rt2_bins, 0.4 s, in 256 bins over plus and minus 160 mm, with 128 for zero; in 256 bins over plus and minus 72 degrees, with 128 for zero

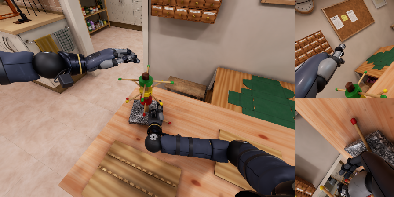R 551 -149 132, 88 -24 41, 39 -13 -91, 14, tips 15 32 124, 24 62 125, 7 61 125, -10 40 66, -21 39 60. L 522 -2 366, 13 -62 -77, -34 70 -63, 0, tips 56 -104 75, 21 -106 124, 4 -106 126, -12 -107 122, -32 -102 104. Base. Head -10 47. Camera 129 -14 643, 67 -11 -73, -17 -99 0

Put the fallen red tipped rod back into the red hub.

0 116 135 134 137 128 153 215 128 128 128 128 128 128 128 128 128 128 128 128 128 128 128 128 128 128 128 128 128 255 128 128 128 128 128 128 128 128 128 128 128 128 128 128 128 128 128 128 128 128
